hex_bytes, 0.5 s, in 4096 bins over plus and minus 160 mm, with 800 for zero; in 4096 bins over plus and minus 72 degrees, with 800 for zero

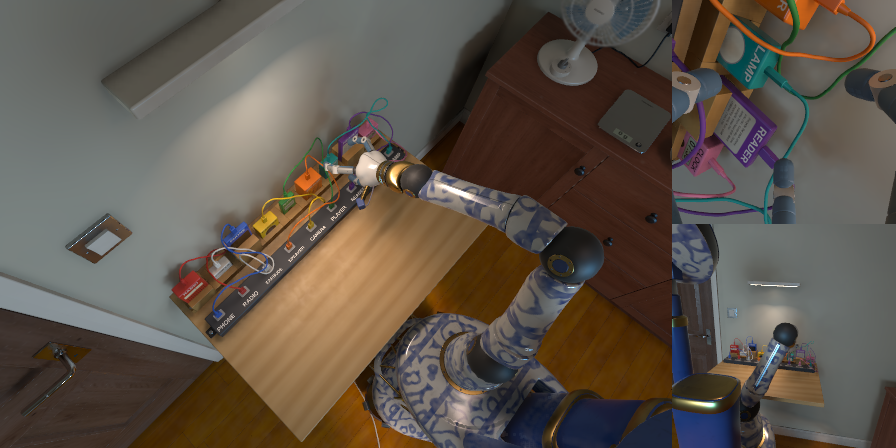R 26 908 559, -62 57 54, -42 -82 39, 92, tips 0 -55 146, 47 27 146, -46 27 147. Base. Camera 1052, 0 92 39, 100 0 0

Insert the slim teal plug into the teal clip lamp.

9B57121828309048335D98008248147F87EC806800800800800800800
